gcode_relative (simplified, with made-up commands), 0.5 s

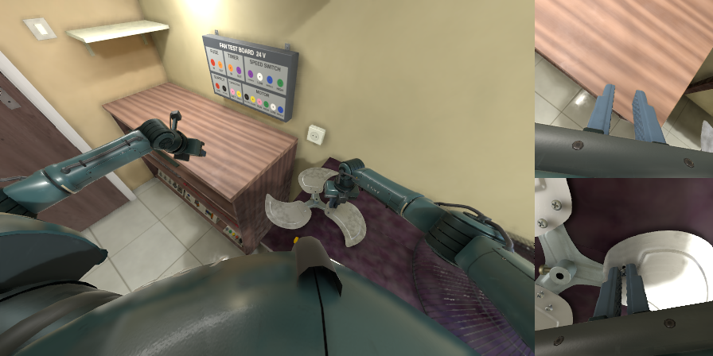R 554 -166 772, 0 1 -100, 7 -100 -1, 8. L 551 361 960, 61 0 -80, 0 -100 0, 23. Base. Head 11 49. Camera 106 16 1395, 65 13 -75, 20 -98 0

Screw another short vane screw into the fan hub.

T1 G91 G1 X0.6 Y0.6 Z0.0 A-0.1 B-0.1 C-57.3 S5.0
T2 G91 G1 X0.8 Y0.3 Z0.1
